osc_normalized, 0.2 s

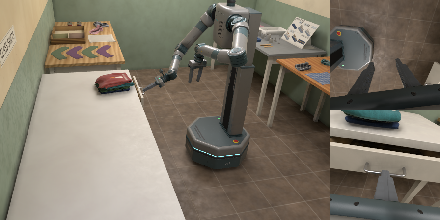R 697 -42 708, 88 1 -47, 1 -100 0, 0. L 385 265 907, 5 -17 -98, 96 27 0, 61. Base. Camera 1102 2227 1805, -22 -85 -49, -97 23 4

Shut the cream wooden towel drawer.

[0.006, 0.001, 0.000, 0.000, 0.000, 0.000, 1.00, 0.000, 0.000, 0.000, 0.000, 0.000, 0.000, 0.05, 0.000, 0.000, 0.000]
